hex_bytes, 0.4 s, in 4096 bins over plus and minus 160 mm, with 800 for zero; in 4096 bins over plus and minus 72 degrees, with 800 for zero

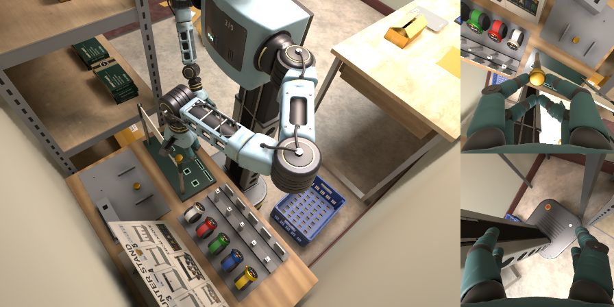R -24 1118 895, 30 79 -53, -88 45 17, 112, tips 19 -66 131, 19 66 131, -19 66 131, -19 -66 131. L -75 748 459, 0 100 0, -90 0 45, 19, tips 19 18 131, 19 -18 131, -19 -6 127, -19 7 127. Base. Camera 1880, 8 85 52, 100 -9 0

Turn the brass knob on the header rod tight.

80080080080080080000080080080080080080080080080080080080080881F7FA800800735F397FC86482980075F8468007DF810800825816800800800
